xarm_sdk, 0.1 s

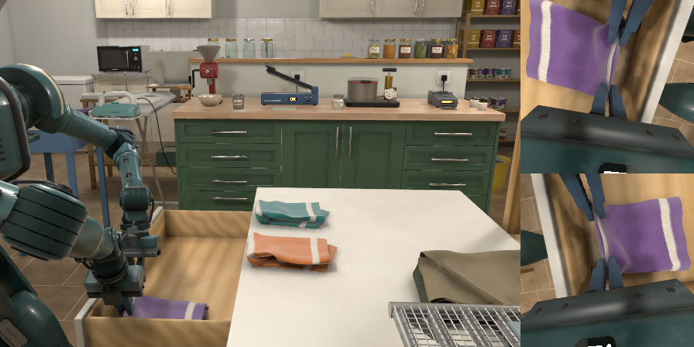R 309 50 738, 2 41 -91, 100 4 4, 7. L 304 139 739, 4 -31 -95, -100 -3 -3, 8. Base. Camera 650 -848 1312, -5 96 -28, 100 5 0
right.set_servo_cartesian([308.8, 49.7, 737.9, 177.8, -23.9, 93.4])
right.set_gripper_position(54)
left.set_servo_cartesian([303.8, 139.5, 739.3, -178.3, -18.3, -88.9])
left.set_gripper_position(59)
base.move(0.0, 0.0, 0.0)

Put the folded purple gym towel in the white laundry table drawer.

right.set_servo_cartesian([308.7, 49.5, 738.1, 177.8, -23.9, 93.4])
right.set_gripper_position(188)
left.set_servo_cartesian([304.8, 139.5, 739.3, -178.3, -18.3, -88.9])
left.set_gripper_position(187)
base.move(-0.1, 0.0, 0.0)
